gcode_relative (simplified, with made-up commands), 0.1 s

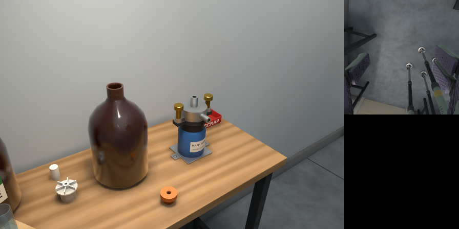R 459 -337 285, 8 1 -100, -85 -53 -7, 98. Base. Camera 136 573 584, 81 -30 -51, -33 -94 3

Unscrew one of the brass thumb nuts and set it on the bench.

G91 G1 X10.2 Y21.8 Z5.0 A1.5 B-0.8 C-2.8 S58.3
